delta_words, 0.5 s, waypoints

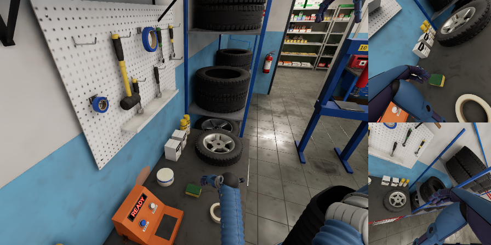R 596 31 778, 0 100 0, -43 0 90, 116, tips 15 -27 139, 23 111 142, 6 111 142, -11 111 137. L 153 847 592, -1 100 1, 50 2 -86, 116, tips 15 27 139, 24 -111 142, 6 -111 142, -11 -112 138. Camera 1023, -1 54 84, 100 1 0

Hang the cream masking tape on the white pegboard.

R right 0 tipaway 0 L right 51 down 115 near 30 tipnear 1 cw 1 tipright 1t501499501i500500500m500500500r500500500
